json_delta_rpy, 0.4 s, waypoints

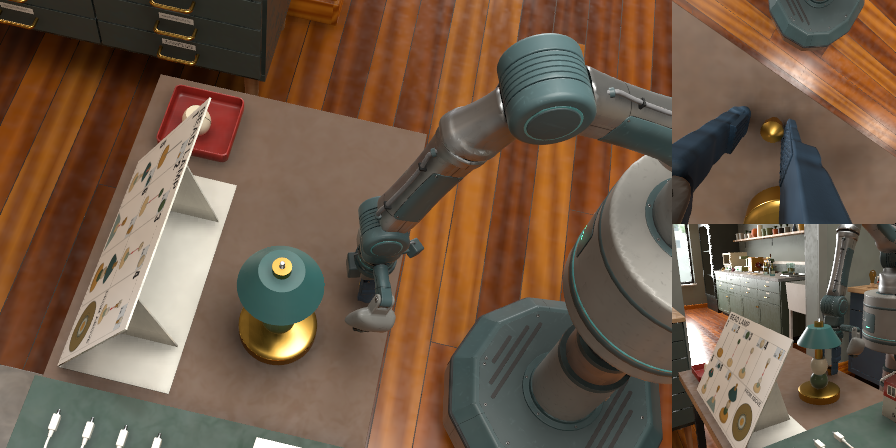R 426 335 782, -1 -1 -100, -65 76 0, 42. Base. Camera 187 976 2241, 22 -43 -88, -81 -58 8

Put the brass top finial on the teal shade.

{"arm": {"position": {"x": 0.4, "y": -1.2, "z": -1.3}, "rotation": {"roll": 0.0, "pitch": -0.1, "yaw": 0.2}, "grip": 0.24}, "base": {"forward": -0.2, "left": 0.0, "turn_left": 0.0}}
